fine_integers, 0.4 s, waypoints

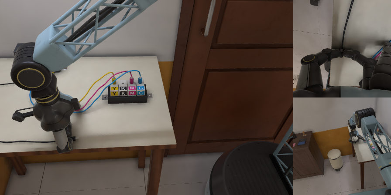R 898 56 8, -13 -5 -99, 12 -99 4, 6, tips 0 -17 158, 30 121 160, 0 12 160, -30 121 160. Base. Camera 744 563 634, -10 -73 -67, -99 9 5
89792,5628,810,30867,1806,-2034,615,0,-1750,15808,3034,12066,16048,0,1195,16000,-3034,12125,16017,0,0,0

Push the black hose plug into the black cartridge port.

89792,5631,775,30868,1808,-2038,0,0,-1197,15567,3034,11598,16381,0,288,15567,-3034,11995,16152,-21,1,0
